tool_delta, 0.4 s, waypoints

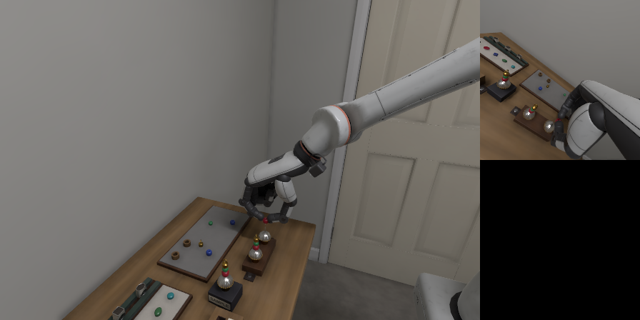R 68 411 583, 0 100 0, -92 0 39, 0, tips 25 51 155, 26 80 157, 9 62 96, -14 59 85, -30 57 77. Camera 497, 0 39 92, 100 -1 0

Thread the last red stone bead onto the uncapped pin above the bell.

R500500507t500503499i500497498m500500500r500500500l501500500
